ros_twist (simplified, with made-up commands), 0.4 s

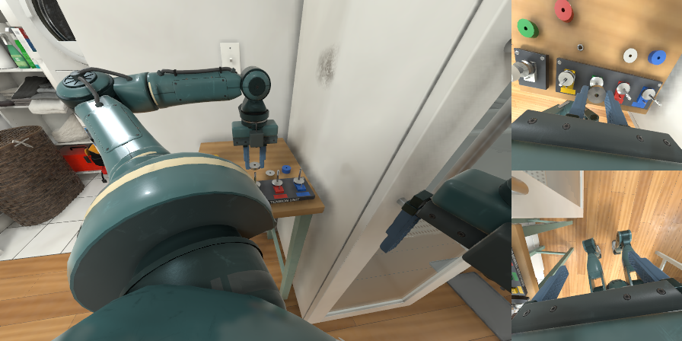R 283 56 167, 0 0 -100, 0 -100 0, 110. L 238 449 104, 0 1 -100, 95 -30 0, 31. Base. Head 65 36. Camera 67 79 378, 34 73 -59, 90 -43 0

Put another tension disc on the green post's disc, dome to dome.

right_twist: {linear: {x: 0.000, y: 0.000, z: 0.000}, angular: {x: 0.00, y: 0.00, z: 0.00}}
right_gripper: {position: 0.110}
left_twist: {linear: {x: -0.001, y: -0.006, z: -0.001}, angular: {x: 0.00, y: 0.00, z: 0.00}}
left_gripper: {position: 0.023}
cmd_vel: {linear: {x: 0.000, y: 0.000}, angular: {z: 0.000}}
head: {pan: 0.00, tilt: 0.00}
